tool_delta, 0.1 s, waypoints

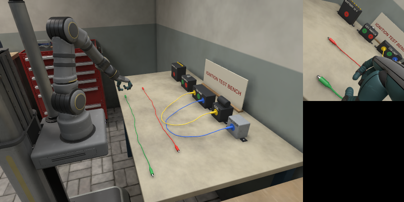R -173 470 1012, -3 99 11, 96 0 27, 10, tips 14 23 90, 14 56 92, 5 36 62. Base. Camera 535, -2 47 88, 100 3 0

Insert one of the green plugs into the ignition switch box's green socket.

R502503502500499501500t500499500i500500500m500500500
